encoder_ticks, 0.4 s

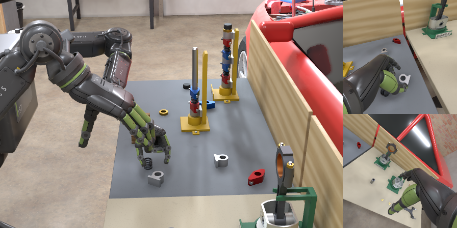R joints 127 81 -82 99 91 -98 18, 398 -447 378, 0 0 -100, 100 0 0, 96, tips 15 -12 123, 21 106 124, 4 106 125, -13 107 122, -28 104 102. L joints 85 25 -104 117 32 -69 125, 456 -38 70, 8 -44 -89, -99 -14 -1, 32, tips 15 -15 124, 15 -79 125, 6 -44 74, -10 -41 66, -21 -39 60. Torso joints 332. Base. Camera 491 -1196 816, 1 89 -46, 100 -2 -2
3496,2974,1112,3175,3087,934,2251,96,15,-12,123,21,106,124,4,106,125,-13,107,122,-28,104,102,3016,2331,870,3380,2418,1266,3470,32,15,-15,124,15,-79,125,6,-44,74,-10,-41,66,-21,-39,60,332,0,0,2048

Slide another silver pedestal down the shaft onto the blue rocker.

3498,2970,1114,3170,3088,930,2249,96,15,-12,123,21,106,124,4,106,125,-13,107,122,-28,104,102,3053,2409,820,3339,2485,1552,3270,32,15,-15,124,15,-80,125,6,-44,73,-10,-41,66,-21,-39,60,330,0,0,2048
